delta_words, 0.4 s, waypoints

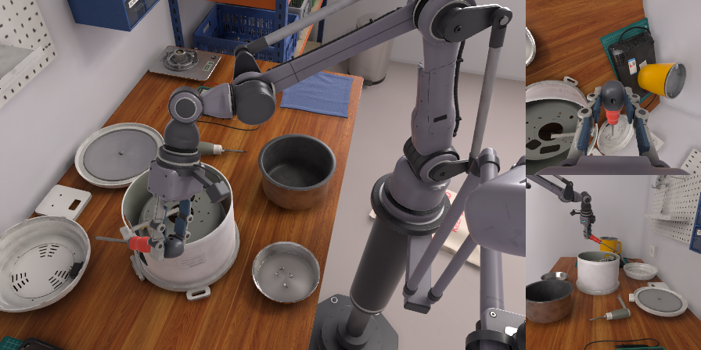R -154 597 372, -18 86 -49, -59 -49 -64, 34. Camera 868, 0 75 66, 100 0 0

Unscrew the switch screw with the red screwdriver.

R left 25 up 83 away 20 tipnear 15 cw 18 tipright 9 close 34
